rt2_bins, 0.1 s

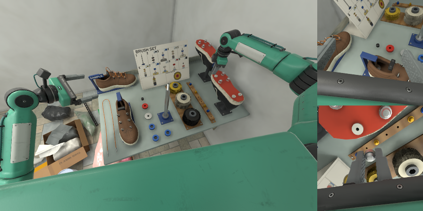R 670 -473 230, 1 0 -100, -95 31 -1, 17. L 550 231 353, 55 -71 -44, -83 -47 -29, 110. Base. Camera 125 -13 765, 54 -10 -83, -18 -98 0

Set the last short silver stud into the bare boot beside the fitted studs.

0 129 124 128 127 128 170 255 128 128 128 128 128 128 0 128 128 128
